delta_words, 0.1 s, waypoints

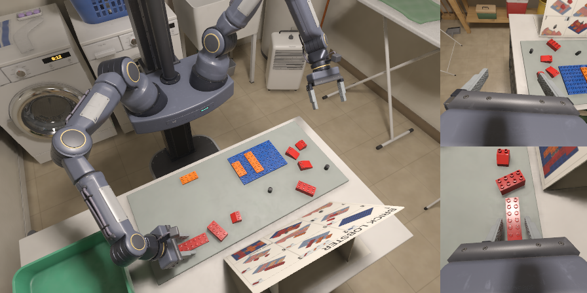R -121 871 252, 55 79 27, 44 0 -90, 47. L 393 744 738, 25 64 -72, -94 0 -33, 110. Base. Camera 1748, -2 81 59, 100 2 0

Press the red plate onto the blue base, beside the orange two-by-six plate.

R right 1 tipaway 0 close 40 L right 1 down 1 tipaway 0 B500499499
